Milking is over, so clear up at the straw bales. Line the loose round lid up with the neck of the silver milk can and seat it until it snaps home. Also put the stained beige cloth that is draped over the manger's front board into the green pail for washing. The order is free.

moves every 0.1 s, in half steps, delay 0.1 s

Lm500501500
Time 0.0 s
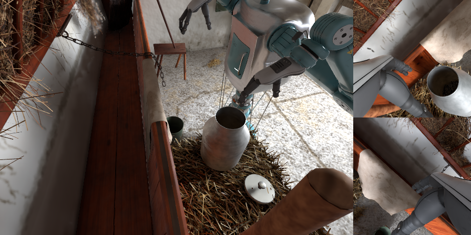C550 R518578443500600500402500480096t515488623i521606624m504606625e527545518 L561594350500600500598500520096t515512623i521394624m504394625e636595349

L504512492t500494501i500506501m500506500
L512530480498500501500t500489501i500511501m500512500
L523554464497500502500t500489501i500512501m500512500
L531576452495498504500t500488500i500512500m500512500
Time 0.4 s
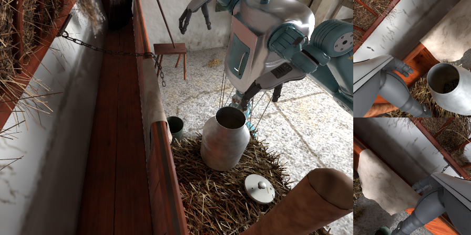C550 R518578443500600500402500480096t515488623i521606624m504606625e527545518 L562598348499600499598501520086t515504624i521403626m504402625e638597350

L539588449497498505500t500488500i500511500m500512500
L544592450497498505500t500488500i500511500m500512500e565552553
L545592451495498504500t500494500i500503500m500502500
L549592453495496504500t501480498i500511499m500506499
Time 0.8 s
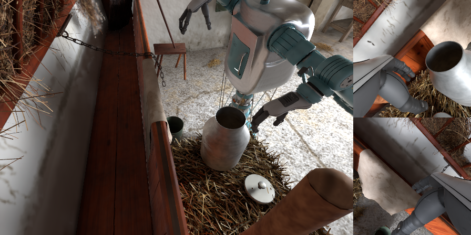C550 R518578443500600500402500480096t515488623i521606624m504606625e527545518 L570617337496600497598504521059t515490624i521417626m504417625e651608359

L550592457495496507500t500497500i500503500m500503500
L552592459495498507500t500489499i500509499m500507499
L549594461495496507500t499507500i500497500m500501500
L547596463493496508500
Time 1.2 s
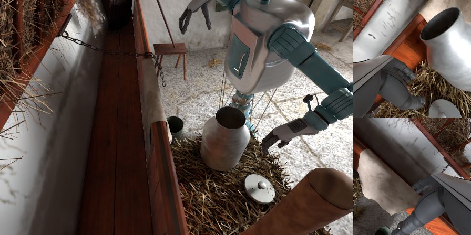C550 R518578443500600500402500480096t515488623i521606624m504606625e527545518 L581636328492599494597509523043t515480624i521424625m504421625e660619371

L539600466493494511500
L529602469493494511500
L517590476493494511500
L506568485493494508500
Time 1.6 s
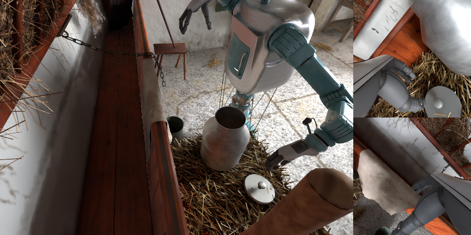C550 R518578443500600500402500480096t515488623i521606624m504606625e527545518 L588657321485598489595517526052t515487624i521420625m504420625e662630382

L501540492497496505500
hold
hold
hold
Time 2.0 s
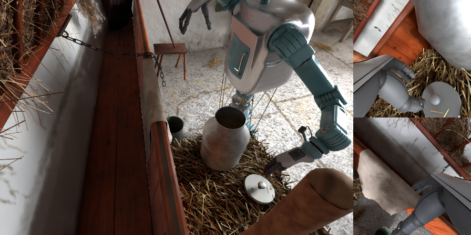C550 R518578443500600500402500480096t515488623i521606624m504606625e527545518 L588664319482597486594521528052t515487624i521420625m504420625e661635386

hold
L500504500t500499500i500501500
L495520497499500498500m500501500
L491542492t501494500i500503500
L486564488499498496500t500498500i500502500m500502500
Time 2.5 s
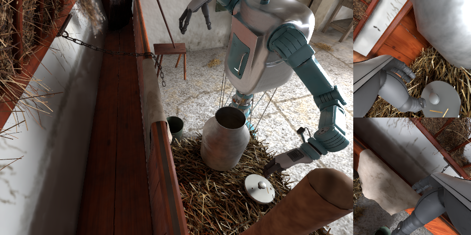C550 R518578443500600500402500480096t515488623i521606624m504606625e527545518 L587667318483597486594521528051t515486624i521420625m504421625e660635386

L483578485499498493500t500497500i500502500m500501500
L486572488t501491500i500506500m500503500
L490558490t500501500i500501500m500499500
L492548493t500494500i500505500m500502500
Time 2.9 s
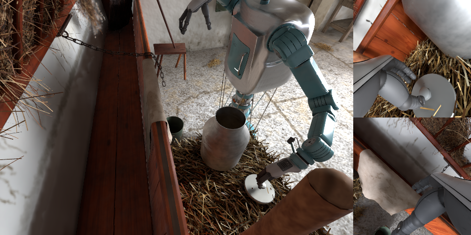C550 R518578443500600500402500480096t515488623i521606624m504606625e527545518 L584682316486598486594518529041t515479624i521425625m504423625e656639385

L492546493t500503500i500499500
L495542494
L495536494
L498520497
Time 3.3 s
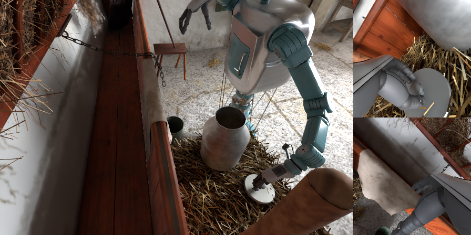C550 R518578443500600500402500480096t515488623i521606624m504606625e527545518 L583691314486598486594518529042t515481624i521425625m504424625e652642385

hold
L500500500
Lt500498500i500502500m500502500
Lt500496500i500505500m500504500
hold
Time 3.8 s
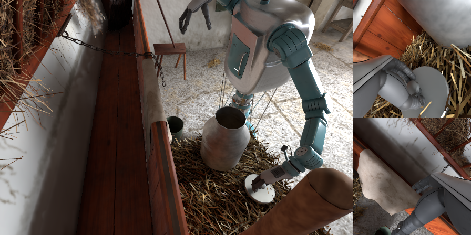C550 R518578443500600500402500480096t515488623i521606624m504606625e527545518 L583693314486598486594518529041t515481624i521425625m504425625e651643385

Lt500496500i500505500m500504500
Lt500497500i500505500m500504500
Lt500497500m500504500
Lt500497500i500505500m500504500
